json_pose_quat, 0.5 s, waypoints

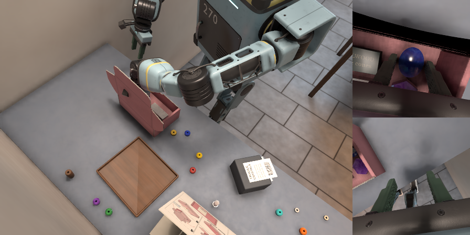R 334 -203 141, 24 1 -97, 1 -100 -1, 55. L 438 -27 19, 24 6 -97, 26 -97 0, 52. Base. Camera 659 577 976, -32 -41 -86, -86 50 8
{"right": {"position": [0.334, -0.203, 0.141], "rotation": [0.004, -0.993, -0.003, -0.120], "gripper": 0.055}, "left": {"position": [0.438, -0.027, 0.019], "rotation": [0.017, -0.984, -0.129, -0.123], "gripper": 0.052}, "base": [0.000, 0.000, 0.000]}

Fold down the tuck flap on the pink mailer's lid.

{"right": {"rotation": [0.003, -0.992, -0.005, -0.123]}, "left": {"position": [0.437, -0.027, 0.073], "rotation": [0.017, -0.984, -0.130, -0.123]}}
